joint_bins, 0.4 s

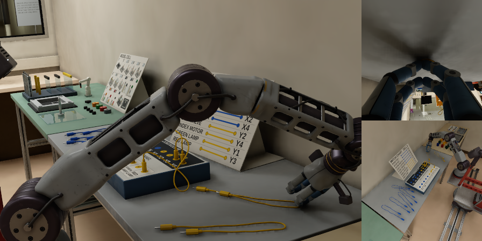R joints 24 50 66 36 91 140, 941 -109 27, -11 69 -71, -99 -14 1, 0, tips 18 -5 147, 18 6 147, -18 7 146, -18 -5 147. Torso joints 195. Base. Camera 203 -1000 510, 42 88 -23, 90 -44 -6

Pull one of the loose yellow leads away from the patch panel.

127 122 118 129 148 134 28 128 115 130 128 142 131 128 141 130 128 114 130 128 128 128 128
